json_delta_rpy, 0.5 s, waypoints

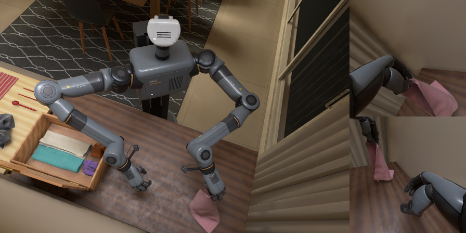R 505 -210 1004, -2 45 -89, 100 4 0, 34, tips 16 22 123, 26 72 124, 6 72 124, -15 72 121. L 675 46 1077, 27 7 -96, -93 -25 -27, 0, tips 18 -43 121, 25 -60 125, 6 -59 124, -13 -53 121. Base. Camera 721 -223 2074, -41 21 -89, 31 95 8

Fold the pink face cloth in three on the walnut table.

{"right": {"position": {"x": -0.1, "y": -1.4, "z": 2.3}, "rotation": {"roll": 6.5, "pitch": -0.2, "yaw": -5.3}, "thumb": {"thumb_x": 0.1, "thumb_y": -0.2, "thumb_z": 0.0}, "index": {"index_x": 0.4, "index_y": 0.0, "index_z": 0.0}, "middle": {"middle_x": 0.0, "middle_y": 0.1, "middle_z": 0.0}, "ring": {"ring_x": -0.5, "ring_y": 0.0, "ring_z": 0.0}}, "left": {"position": {"x": -32.3, "y": -3.6, "z": 57.6}, "rotation": {"roll": 0.4, "pitch": -1.0, "yaw": -0.2}, "thumb": {"thumb_x": 3.0, "thumb_y": -22.3, "thumb_z": -11.3}, "index": {"index_x": -2.0, "index_y": 19.7, "index_z": -8.4}, "middle": {"middle_x": 0.0, "middle_y": 8.9, "middle_z": -4.1}, "ring": {"ring_x": -0.1, "ring_y": -0.4, "ring_z": 0.0}}}
